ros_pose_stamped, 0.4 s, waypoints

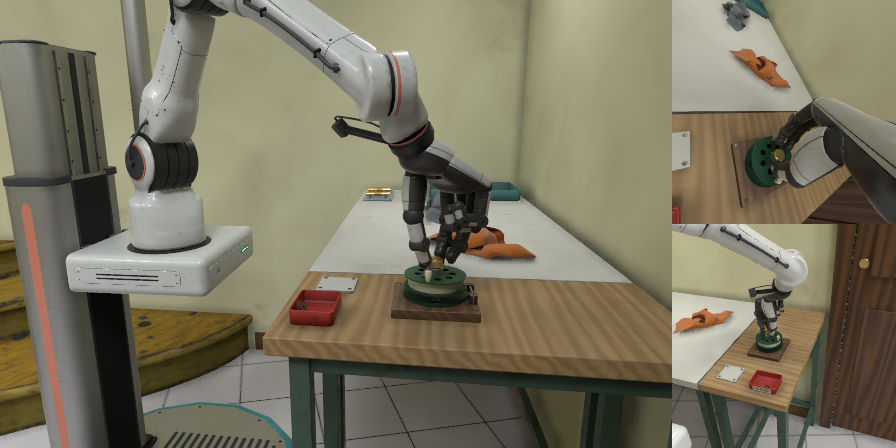R 610 -158 92, 1 0 -100, 70 72 1, 29, tips 21 41 176, 33 91 178, 9 91 178, -14 57 94, -31 56 85. Base. Camera 564 -911 310, -15 96 -22, 99 15 -2
pose: {position: {x: 0.6102, y: -0.1580, z: 0.0921}, orientation: {x: 0.377, y: 0.926, z: 0.003, w: 0.004}}
gripper: {position: 0.0285}
thumb: {thumb_x: 0.0210, thumb_y: 0.0412, thumb_z: 0.1763}
index: {index_x: 0.0333, index_y: 0.0912, index_z: 0.1780}
middle: {middle_x: 0.0088, middle_y: 0.0908, middle_z: 0.1778}
ring: {ring_x: -0.0138, ring_y: 0.0567, ring_z: 0.0936}
little: {little_x: -0.0306, little_y: 0.0556, little_z: 0.0848}
base: {forward: 0.0000, left: 0.0000, turn_left: 0.000}

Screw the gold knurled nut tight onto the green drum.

pose: {position: {x: 0.6097, y: -0.1582, z: 0.0885}, orientation: {x: 0.375, y: 0.927, z: 0.004, w: 0.001}}
gripper: {position: 0.0258}
thumb: {thumb_x: 0.0210, thumb_y: 0.0432, thumb_z: 0.1763}
index: {index_x: 0.0333, index_y: 0.0882, index_z: 0.1780}
middle: {middle_x: 0.0088, middle_y: 0.0878, middle_z: 0.1778}
ring: {ring_x: -0.0139, ring_y: 0.0564, ring_z: 0.0933}
little: {little_x: -0.0299, little_y: 0.0557, little_z: 0.0840}
base: {forward: 0.0000, left: 0.0001, turn_left: 0.000}
